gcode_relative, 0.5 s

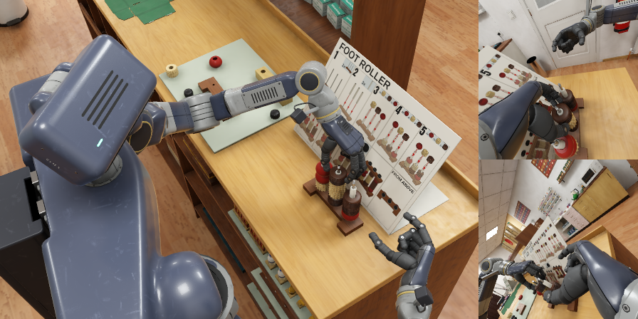R 521 -119 1022, -10 100 0, 100 10 0, 50, tips 15 3 124, 15 91 125, 6 44 75, -10 40 66, -21 39 60. L 515 82 985, -22 -14 -97, -53 85 0, 43, tips 15 -18 124, 24 -75 125, 7 -76 125, -10 -41 60, -22 -39 54. Base. Camera 90 -535 1972, 18 60 -78, 91 -40 -10

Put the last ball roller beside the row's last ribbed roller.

T2 G91 G1 X-2.2 Y20.8 Z60.8 A-0.3 B0.2 C3.5 S50.9
T2 M100 (thumb) 0.0 5.5 0.0
T2 M100 (index) 0.0 -5.1 0.0
T2 M100 (middle) 0.0 -5.7 0.0
T2 M100 (ring) 0.1 2.0 3.9
T2 M100 (little) -0.3 -0.1 3.4
